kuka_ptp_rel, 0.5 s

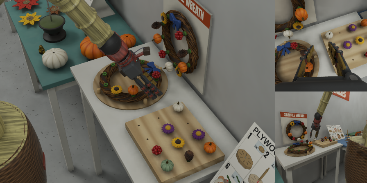R joints -21 10 47 93 87 -13 115, 641 172 96, 54 -3 -84, -6 -100 0, 57. Torso joints 261. Base. Camera 399 -929 1151, 12 71 -69, 98 -19 -3

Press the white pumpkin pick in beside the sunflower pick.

PTP_REL {A1 5.24, A2 10.57, A3 -9.13, A4 -3.51, A5 6.64, A6 -0.59, A7 -6.41}
